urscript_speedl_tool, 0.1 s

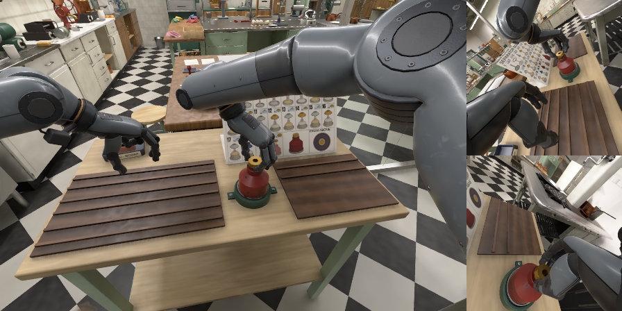R 60 358 415, 0 100 -1, 87 0 -49, 30, tips 17 23 123, 25 68 125, 6 71 125, -14 63 121. L -225 323 369, 1 100 1, -75 2 -66, 58, tips 17 -9 124, 27 -84 125, 6 -84 125, -13 -40 66. Base. Head 3 40. Camera 494, 0 64 77, 100 0 0

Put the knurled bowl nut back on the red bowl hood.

speedl(in_tool([0.000, 0.000, 0.000, -0.02, 0.01, -0.41]), a=5) # right
rq_move(171) # right
set_thumb([0.000, 0.000, 0.000]) # right
set_index([0.000, 0.015, 0.000]) # right
set_middle([0.000, 0.013, 0.000]) # right
set_ring([0.000, 0.010, 0.000]) # right
speedl(in_tool([0.000, 0.000, 0.000, 0.00, 0.00, 0.00]), a=5) # left
rq_move(100) # left
set_thumb([0.000, 0.000, 0.000]) # left
set_index([0.000, 0.000, 0.000]) # left
set_middle([0.000, 0.000, 0.000]) # left
set_ring([0.000, 0.000, 0.000]) # left
set_base([0.000, 0.000, 0.00])
set_head([0.00, 0.00])
